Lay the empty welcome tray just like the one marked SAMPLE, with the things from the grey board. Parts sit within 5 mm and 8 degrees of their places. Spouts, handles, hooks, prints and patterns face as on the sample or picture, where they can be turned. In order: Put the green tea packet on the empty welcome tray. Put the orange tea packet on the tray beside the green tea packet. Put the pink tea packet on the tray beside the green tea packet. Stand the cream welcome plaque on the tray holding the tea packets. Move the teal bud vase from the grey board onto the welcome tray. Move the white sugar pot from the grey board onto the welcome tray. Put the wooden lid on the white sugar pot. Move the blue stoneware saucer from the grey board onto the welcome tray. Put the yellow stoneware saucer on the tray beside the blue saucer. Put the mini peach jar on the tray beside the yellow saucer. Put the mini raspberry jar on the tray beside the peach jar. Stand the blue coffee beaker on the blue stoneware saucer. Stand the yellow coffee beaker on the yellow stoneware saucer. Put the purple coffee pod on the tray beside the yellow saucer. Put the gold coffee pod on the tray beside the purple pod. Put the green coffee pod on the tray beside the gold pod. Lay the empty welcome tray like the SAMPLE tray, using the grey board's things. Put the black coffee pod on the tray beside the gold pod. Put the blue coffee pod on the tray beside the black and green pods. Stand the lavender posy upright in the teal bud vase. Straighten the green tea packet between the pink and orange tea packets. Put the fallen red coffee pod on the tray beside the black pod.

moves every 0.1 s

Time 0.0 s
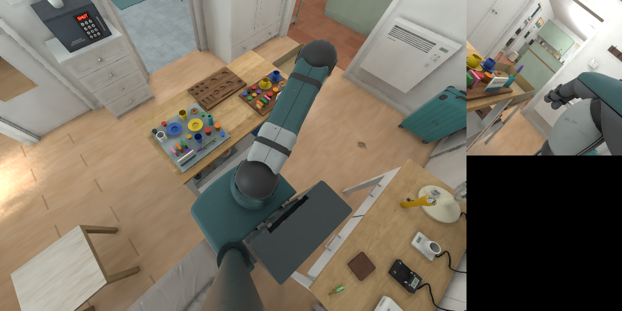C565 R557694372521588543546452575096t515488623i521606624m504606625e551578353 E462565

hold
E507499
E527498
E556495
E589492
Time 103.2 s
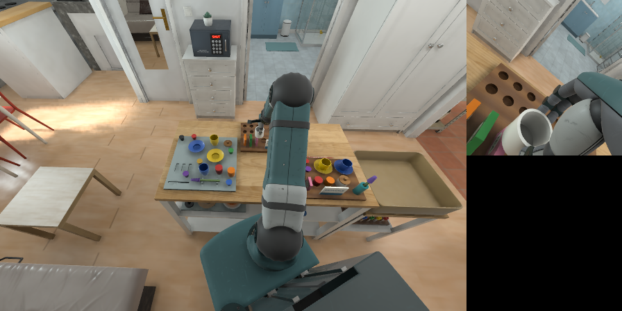C553 R539677432499600502514498599045t516516624i522578626m504575625e532562341 E476553

R561501505500510500500
R561501505500510500500
R560504504500510500500
R557510504500509500500
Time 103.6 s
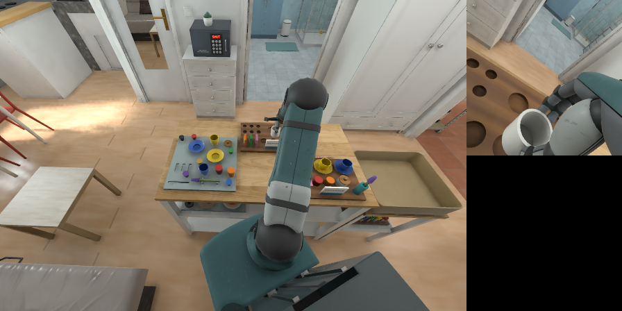C553 R563678434499600502528498596045t516516624i522578626m504575625e542566342 E476553

R546524503500507500500
R533535502500505500500
R518534501
R508525500501501499500
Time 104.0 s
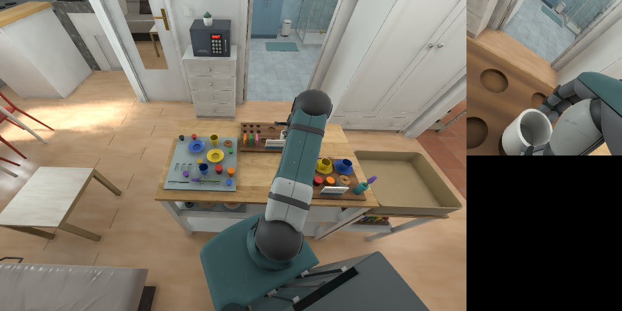C553 R577690435499600501536499593045t516516624i522578626m504575625e550576346 E476553

R501513499t500508499i499494499m500499501
hold
hold
hold
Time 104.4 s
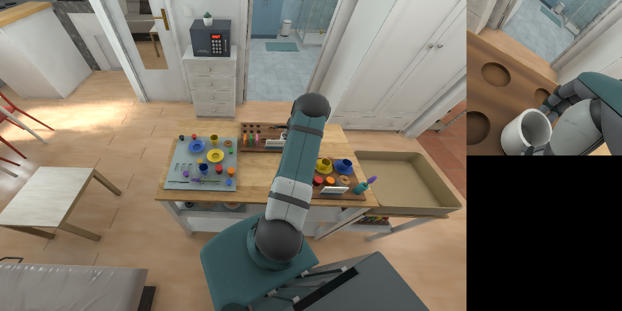C553 R578693435500600502536498593045t516516624i521578625m504576626e550578348 E476553

R502499499500502501500
R503500499501504502500
R504500498501505503500
R503501498501505503500
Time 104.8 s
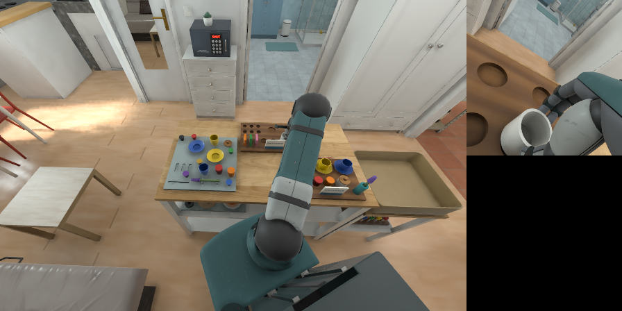C553 R579693435498600503539498592045t516516624i521578625m504576626e551578347 E476553

R502503499
R501506499
R501508500
R500508500
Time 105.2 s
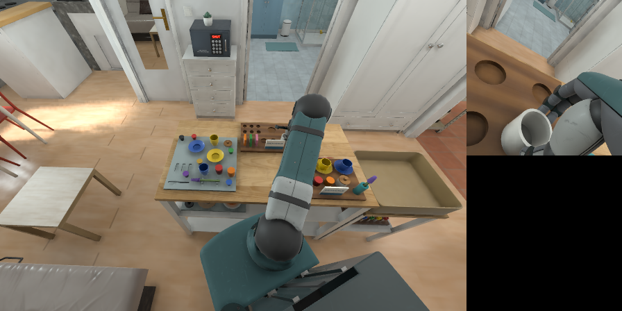C553 R579695434496600504542498591045t516516624i521578625m504576626e551579348 E476553

R500505500
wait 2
R500501500t501506500i500495500
Rt500502500i500498500m500499500
Rt500499500i500501500m500501500
Rt500497500i500503500m500504500
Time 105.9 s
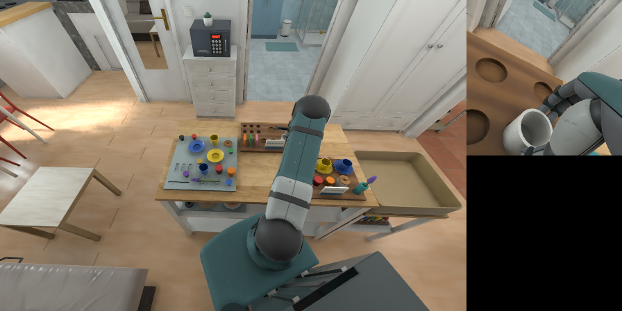C553 R579697434496600504542498591047t516515625i521578626m504576626e552580348 E476553

Rt500495500i500505500m500505500
Rt500496500
Rt500498500i500501500m500504500
hold
R500498500
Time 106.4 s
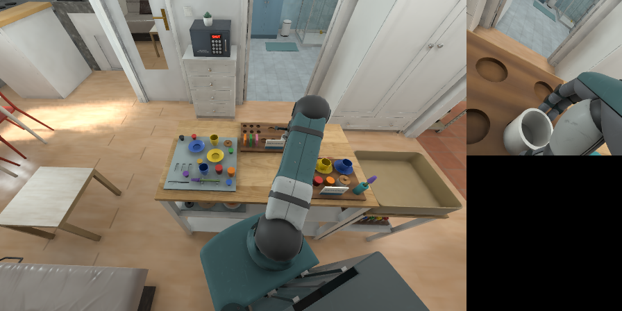C553 R579697434496600504542498591056t515511624i521582626m504582626e552580348 E476553

R500492500
R499484500
R494473500500499500500
R487467499500498500500
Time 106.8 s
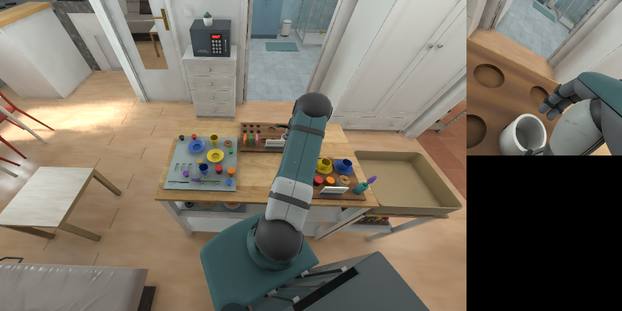C553 R578691434496600504542498591056t515511624i521582626m504583626e550576346 E476553

R472473498500495499500
R457486497500492499500t500507500i500494500m500493500
R447497497499490499500t500513500i500488500m500487500
R444502497499489499500i500488500m500487500
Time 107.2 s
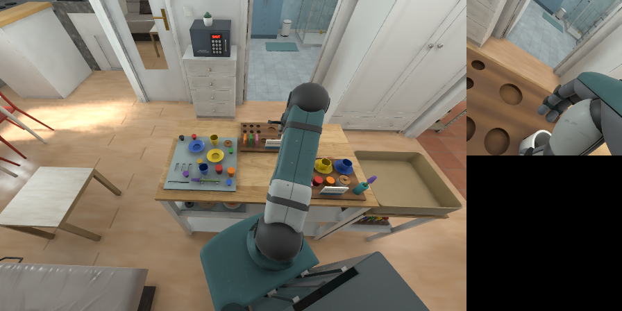C553 R564684433497600504533498595045t515517625i521577626m504577626e543568344 E476553

R443503497499489499500t500511500
R443504497500489500500t500503500i500494500m500494500
R442504498500489500500t500503500
R442504498500489499500t500501499i500497499m500498499
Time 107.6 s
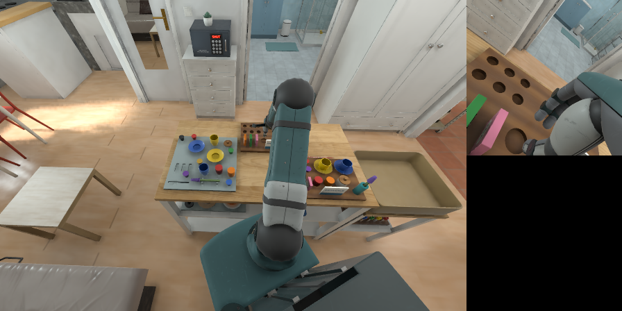C553 R541685432498600503517498598027t515525625i521567626m504567626e534566345 E476553

R442504497499489499500t500506499i500495499m500497499
R442504496499489499500t500502500i500499500m500500499
R442504497500488499500
R442504497500488499500i500502500m500501500
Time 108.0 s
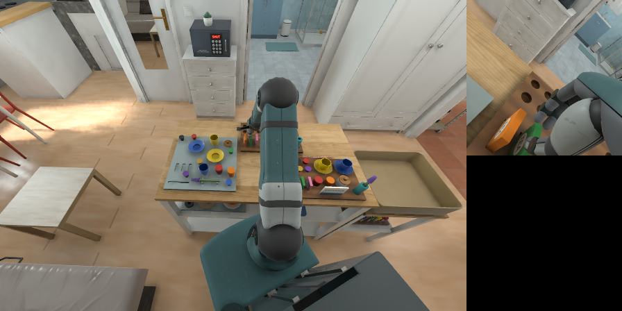C553 R518687431499600502501498600022t515529624i521565625m504566625e523566345 E476553

R442504497500489500500i500501500
R443504497500489500500
R447508497500490499500
R455513497500491499500
